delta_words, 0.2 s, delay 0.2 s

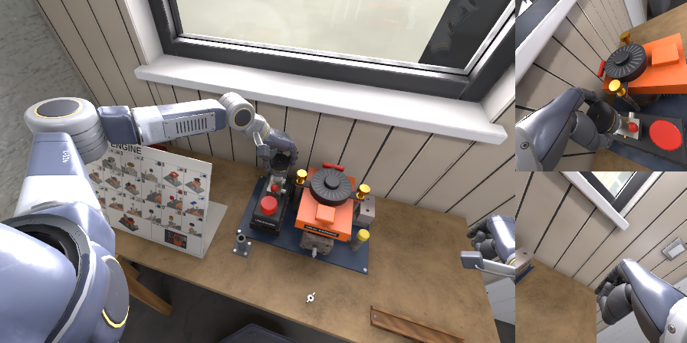R 490 500 232, 19 91 37, 39 -41 83, 0, tips 21 44 80, 17 48 125, 6 44 74, -10 40 66, -22 38 60. L 61 514 462, -1 100 1, -94 -1 -34, 51, tips 15 -14 124, 24 -81 126, 6 -79 125, -10 -43 56, -22 -42 51. Base. Camera 688, 0 76 65, 100 0 0

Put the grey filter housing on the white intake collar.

R right 0t500500500i499501500m500500501r500500500l500500500 L down 1 away 1 tipnear 5 tipright 1 close 15t501485498i499507500m500506499r500500500l500500500 B500500500
